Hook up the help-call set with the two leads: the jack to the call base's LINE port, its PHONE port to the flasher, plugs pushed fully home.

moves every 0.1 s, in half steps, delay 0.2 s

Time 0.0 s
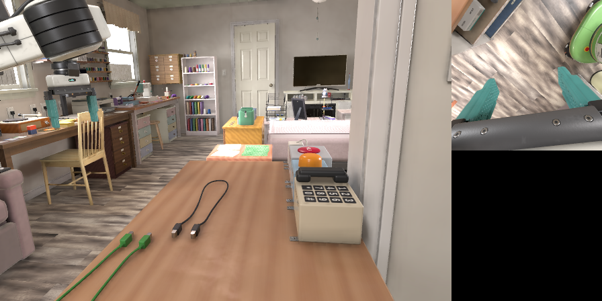C514 R395528458503600500433502426094e433477386

hold
B502503500
B507510500
B515521500
B522530501
B527538501
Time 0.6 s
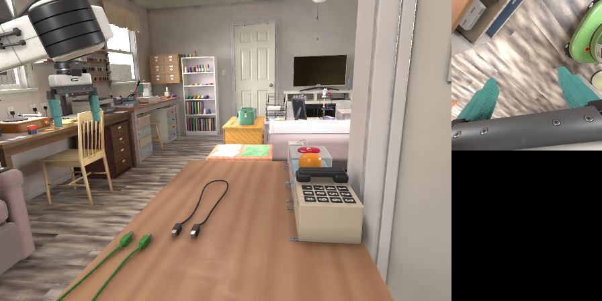C514 R397528463503600500433502426094e435477391

B531544500
B534548500
R500500500 B536550501
B535549501
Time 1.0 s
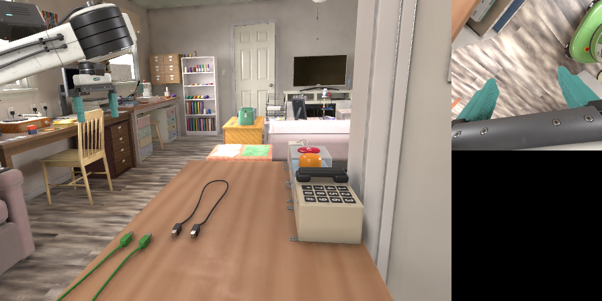C514 R405528485503600500433502426094e443477413

B533546501
B530541501
B525535500
B518526500
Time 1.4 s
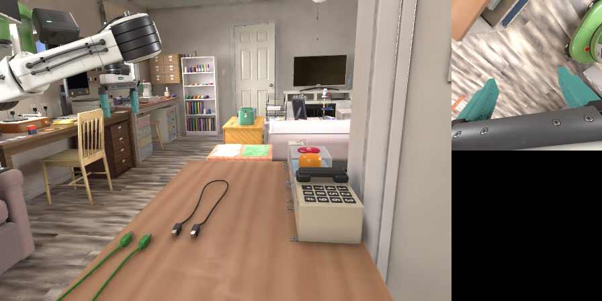C514 R414528511503600500433502425094e452477437

B511516500
hold
B501501500
B501501501
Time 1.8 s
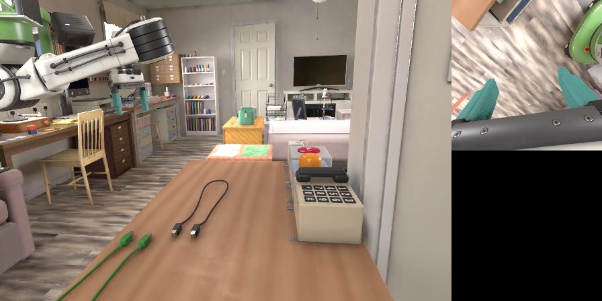C514 R417528518503600500433502425094e455477446

B501502500
B502503500
B502503500
B503504500
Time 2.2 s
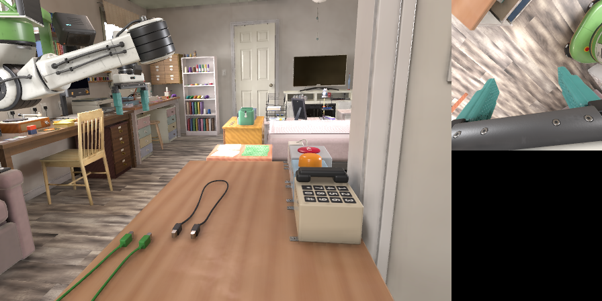C514 R417528519503600500433502425094e455477447

B503504500
B504505500
B504506500
B505507500
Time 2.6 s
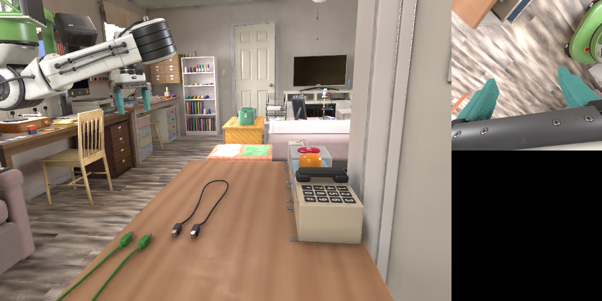C514 R418528521503600500433502425094e456477449

B505507500
B505507500
B505507500
B506508500
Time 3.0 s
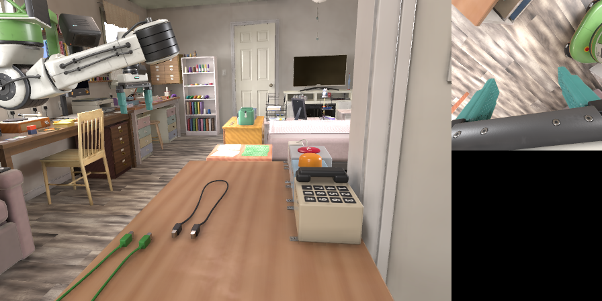C514 R419528525503600500433502425094e457477453

B506509500
B506509500
B506508501
B506508501
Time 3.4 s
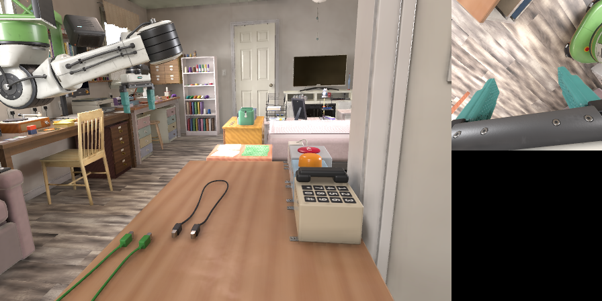C514 R421528529503600500433502425094e459477457

B506509500
B506509500
B506508500
B506508500
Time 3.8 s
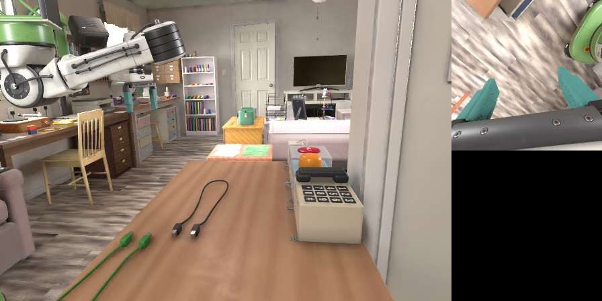C514 R422528534503600500434502425094e460477462

B506508500
B506508500
B505507500
B504506500
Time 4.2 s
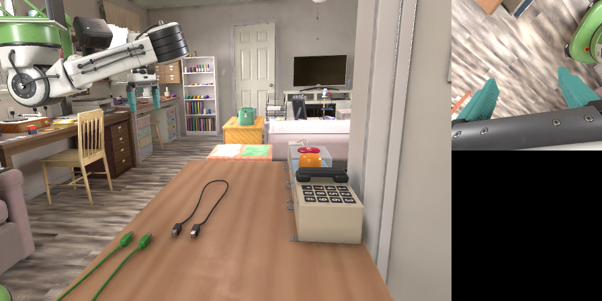C514 R424528538503600500434502425094e462477466

B504506500
B504506500
B504505500
B503504500
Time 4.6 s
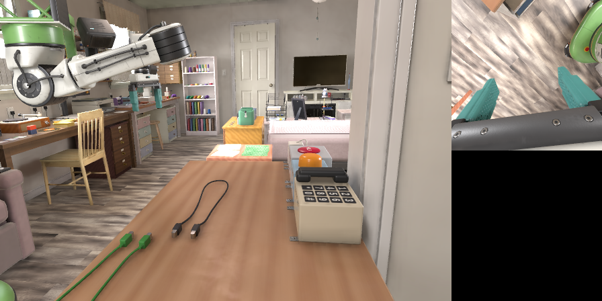C514 R425528541503600500434502425094e463477469

B503504500
B502503500
B502502500
B501502500
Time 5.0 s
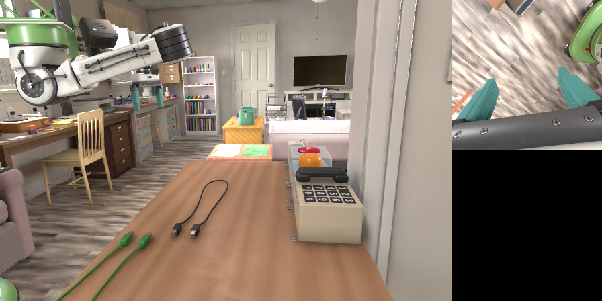C514 R426528543503600500434502425094e464477471

hold
hold
hold
hold
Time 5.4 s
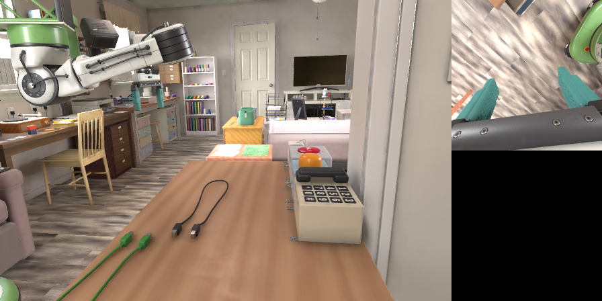C514 R426528543503600500434502425094e464477471

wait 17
R499500499501500501500
R494502497503502506500e499498490
R490502495501504510500e500498486
R486502494502506514500e501500480
R483504494505510517500e501502472
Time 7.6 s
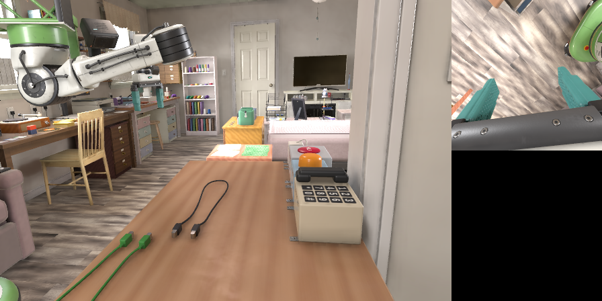C514 R425528543500600501433501426094e464476470

R480502494508512520500e498500466
R476500495509514524500e497498459
R473496495510518529500e497502453
R473492495512522533500e496506446
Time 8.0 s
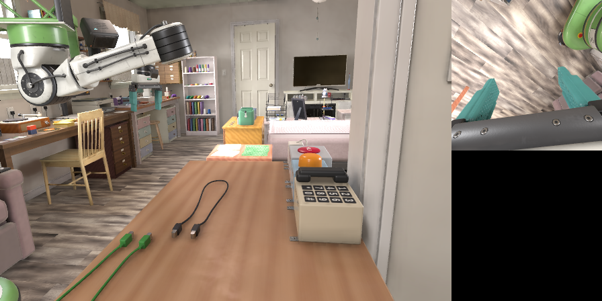C514 R421529542487599506428494431094e464476463

R475486499513524537500e494504440
R477480505514530539500e489500436
R483474511517536542500e485500432
R491466514518542543500e483502426
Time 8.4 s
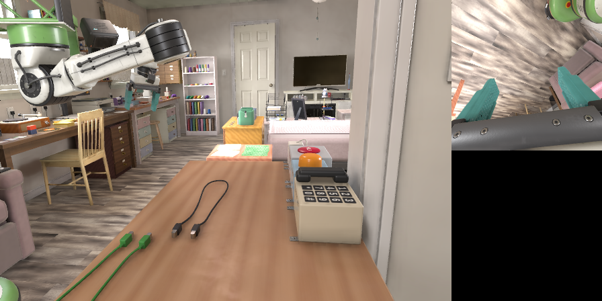C514 R416527541465592518420481443094e462476451

R505460517521548543500e477504423
R520454522521554543500e473506421
R540450523521560546500e467506418
R563448521521566546500e460502417
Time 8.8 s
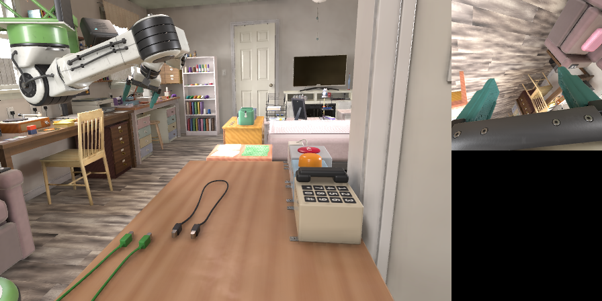C514 R416518545449571548414458470094e458477435

R589452513523572545500e455504416
R615458502521578543500e449502416
R636468485518584543500e443502419
R656482461514588542500e438502419
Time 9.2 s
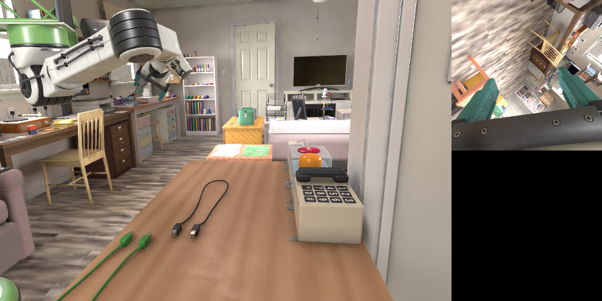C514 R430509548460549578423436500094e448477417

R668498434513594540500e432504424
R673518401510596540500e426504427
R669540367507600540500e420502429
R656562335501600540500e417502435
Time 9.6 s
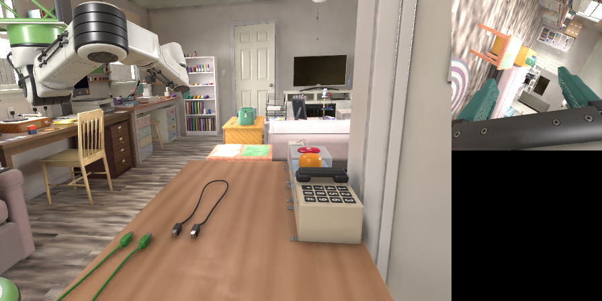C514 R464507538506534594459415533094e434477401

R634578306497600541500e413500439
R604592286492598541500e415500450
R575592282487594536500e428498464
R552586290483586532500e444496475
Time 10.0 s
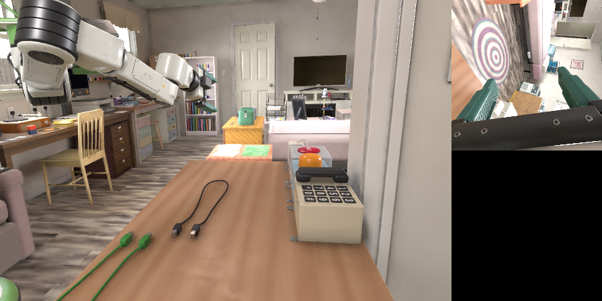C514 R495521501557544570516411543094e416477388

R535574303479578530500e462498483
R520562320475570529500e479502489
R504550337475560529500e489498497
R488542352474554530500e494492500
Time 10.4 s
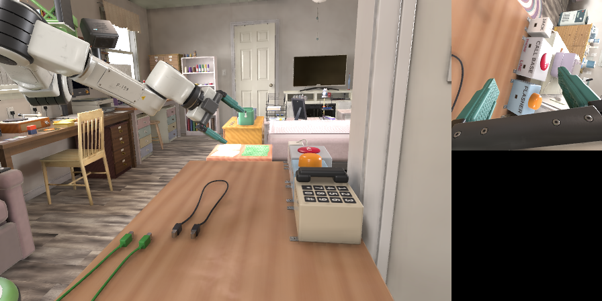C514 R505538457572566522559425530094e407477384

R475534368473548533500e501494501
R464526386476542533500e506498503
R459518401480538535500e508500503
R459510421482532533500e513502505
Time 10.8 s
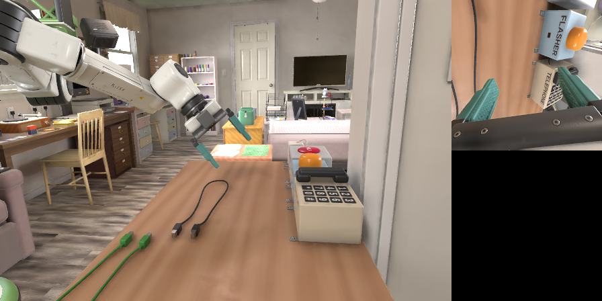C514 R502547426556581483583446514094e405477383

R462500439485526533500e518500508
R468494454488520531500e522502509
R473488468492516529500e522502509
R477488481493512528500e527502511
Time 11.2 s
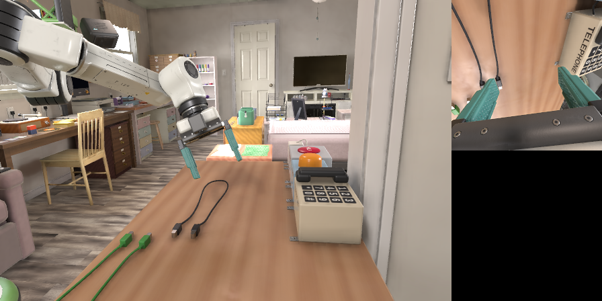C514 R492550410528589463595469499094e407477384

R479486487496510525500e522502509
R482486492498508521500e518502508
R485486495498506518500e513502505
R486488500498504515500e514502506
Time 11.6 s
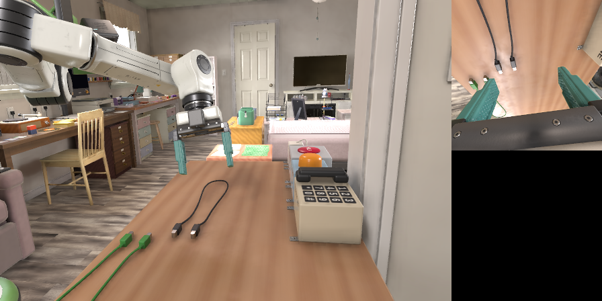C514 R487547405507591458599488492094e411478386

R489490500501502513500e510500505
R493494501500502508500e504500502
R497496500
hold
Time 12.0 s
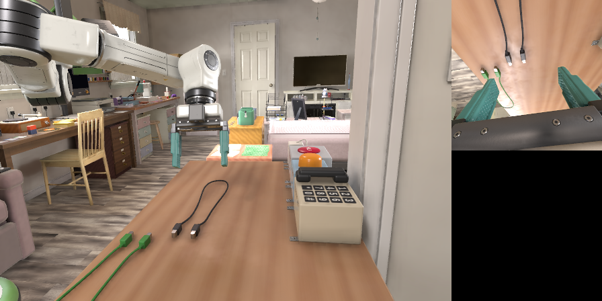C514 R484545405496591458599499489094e413478387

R499498499501500501500
hold
R500500500
R500502500500500497460
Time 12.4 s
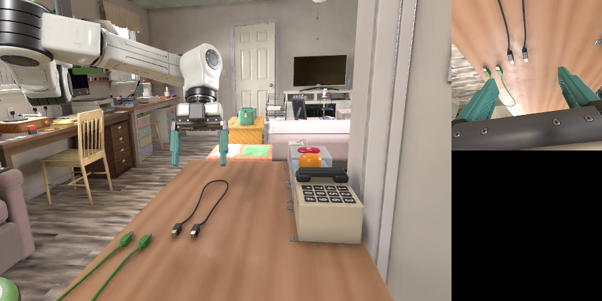C514 R484545405495591458599500489094e413478387

R499504496502500496460
R493510490503500492460
R488520481505502485500
R484530474508502479500
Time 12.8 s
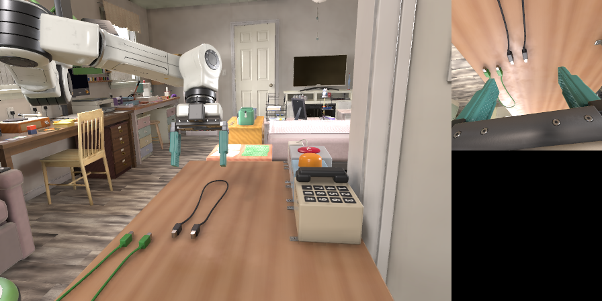C514 R484546404497591459599498489094e411479385

R481536468511502473460
R480540464512500469460
R479540462511500468460e405550471
R479538465510500469460
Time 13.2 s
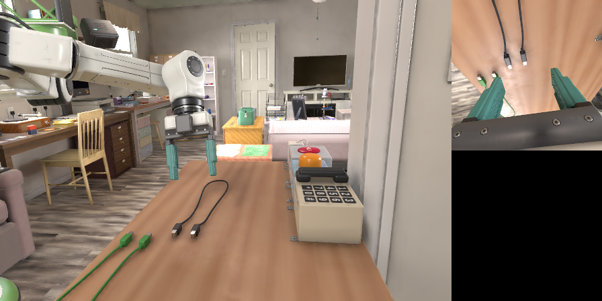C514 R480552399512593465598483487064e396488378

R480534470508500471467
R484530474507498475500
R489520483505498485500
R493512490503500492500
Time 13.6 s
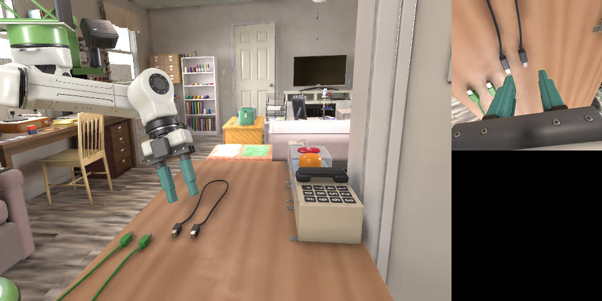C514 R476560391532590471592463485028e377499375

R497504494502500496500
hold
hold
R504508504503498500500
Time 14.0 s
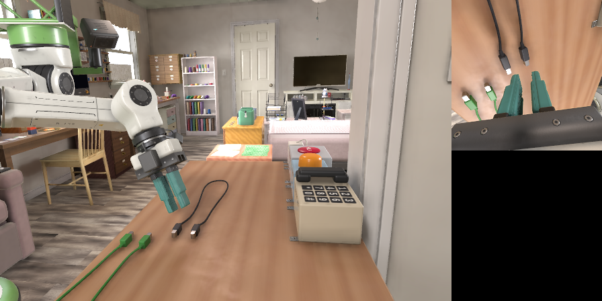C514 R475562389538589473589457485018e373502375

R507516507509496497500
R514528512517492495500
R518536516524488494500e491532503
R519538518523486495500e494530503
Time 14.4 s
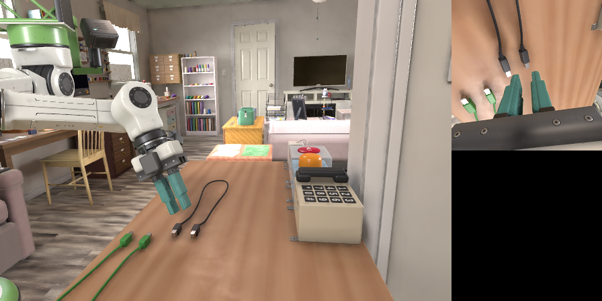C514 R476565390539589478589457485018e372506375

R515534513519490496500e494528503
R508530509511494498500e497524503
R503526503e499514501
R503516500e501514501
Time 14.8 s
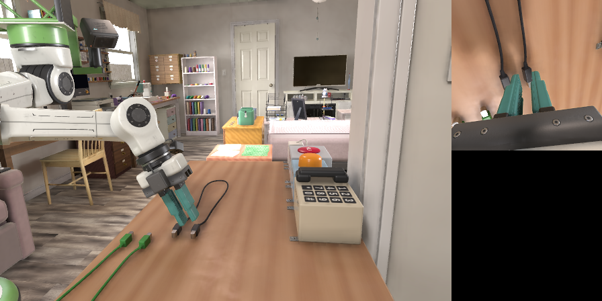C514 R480573393543590495589456485018e371512376

R506508497e503506500
R510506499
R513506499
R514506498501500501500
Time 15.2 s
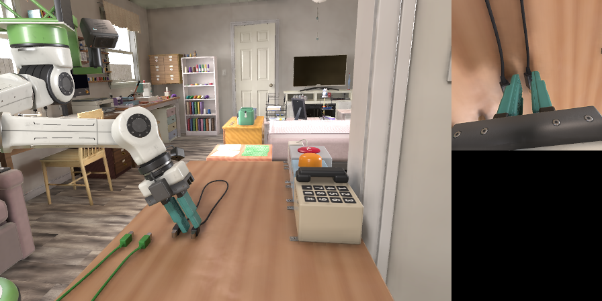C514 R481575393544590495589456486018e372513376

R513506499500500503500
R510506499493504512500
R507506499486508524500
R506502500482510528500
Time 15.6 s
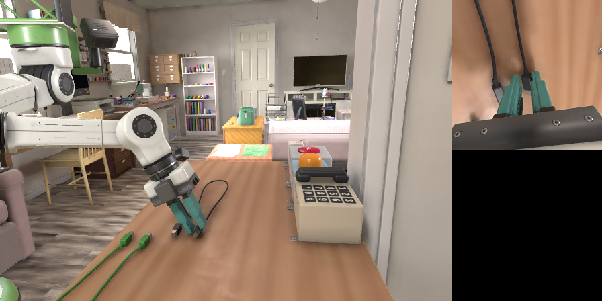C514 R484575393543590495589457486018e377512376

R503502500481510529500e580456507
R504500499478508529500
R504500499478506529500
R504500499479506528500
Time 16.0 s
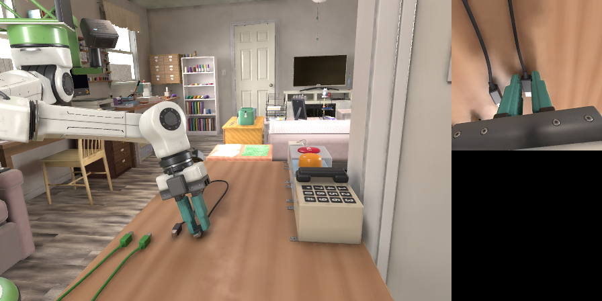C514 R484576393523595480595474484018e393504377

R503500500479504528500
R504500502479502528500
R503500503481502526500e567478528
R501500501488500517500
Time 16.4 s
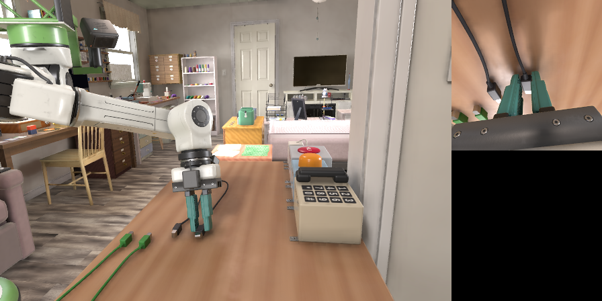C514 R485577393500593463598494484018e409500382

R500500500496500507500
hold
R500500500499500499482
hold
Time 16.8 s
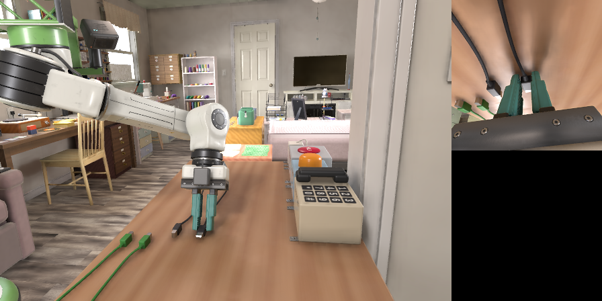C514 R486576393493591458599501484018e415498384

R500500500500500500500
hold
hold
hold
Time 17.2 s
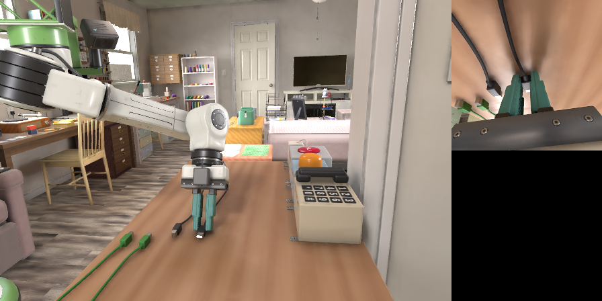C514 R486576393493590458599500484015e415498384

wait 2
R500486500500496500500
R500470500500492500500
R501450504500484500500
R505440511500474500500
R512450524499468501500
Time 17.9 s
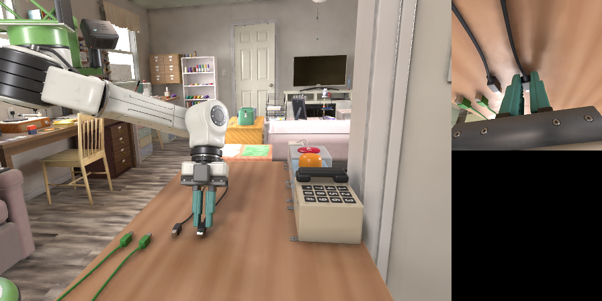C514 R486572393495590457599500488015e413494384

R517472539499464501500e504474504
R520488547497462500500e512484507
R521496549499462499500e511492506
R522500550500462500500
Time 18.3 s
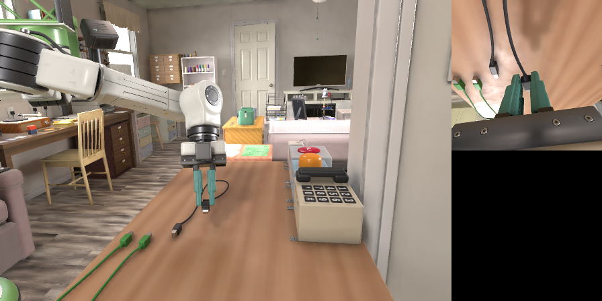C514 R488564399505590456599501512015e413489384

R522498550500462500500
R522496550500460500500
R522498550499460499500
R522498550499462499500e511492506
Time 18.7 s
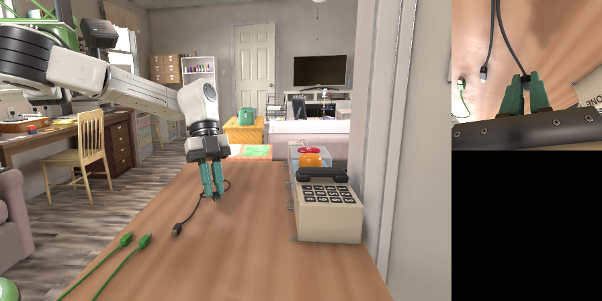C514 R493563410517590459592501539015e416488386

R522498550499462499500
R522496550500462500500
R521496549500462500500
R521498549499462499500
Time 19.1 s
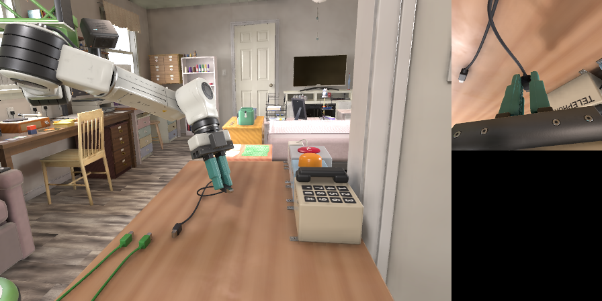C514 R498563421529589465577501564015e419488387

R521498552500460497500e512500507
R521498552501460499500e511494509
R521496549500462500500
R521498549499462499500
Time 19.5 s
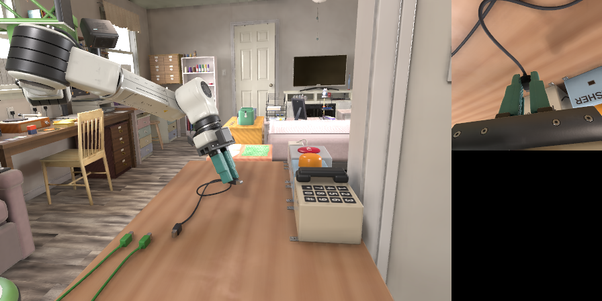C514 R503562431538589474555500583015e421487389

R522496550500462497500
R520498547501464499500
R518496540500468500500
R513498529499476499500e510492507
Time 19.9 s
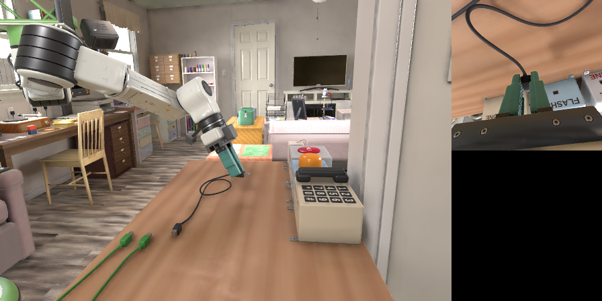C514 R508562443545588487527500596015e424488390

R509498519500486497500e506496503
R504498510501494499500
hold
hold
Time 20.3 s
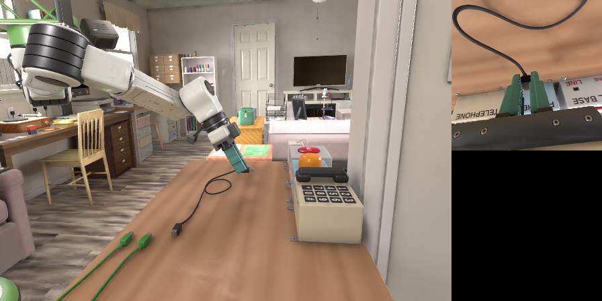C514 R510562447547588492515500599015e425488391

hold
R504500507
R511502520
R523504542499500501500
R532506561
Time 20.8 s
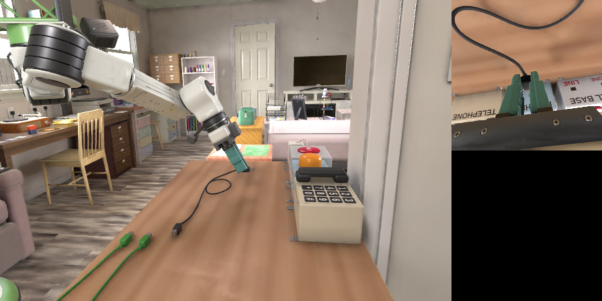C514 R510562449547588493515500599015e427488393

R540510578e566514553
R545512584e569516562
R548514572e563514564
R549516555e550516557
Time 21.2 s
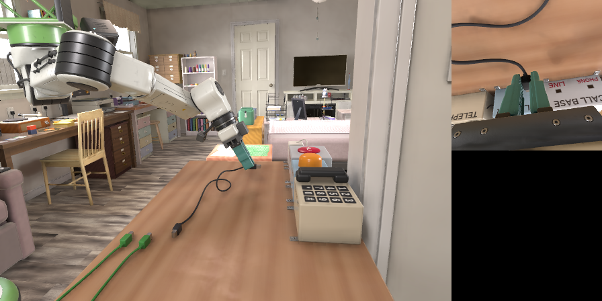C514 R518564463547588492515501599015e441491404

R548518534501502499500
R543520517
R535518503
R526514498
